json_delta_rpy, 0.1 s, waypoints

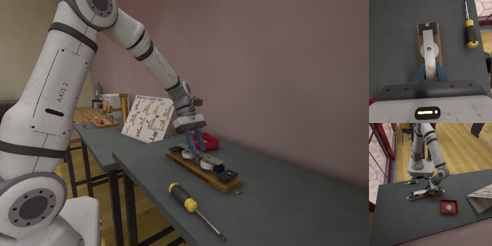R 503 129 926, 12 -49 -86, -97 -23 0, 28. Camera 220 -402 1170, 39 89 -24, 92 -40 0

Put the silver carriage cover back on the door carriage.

{"arm": {"rotation": {"roll": -0.6, "pitch": -0.1, "yaw": 0.1}, "grip": 0.20}}
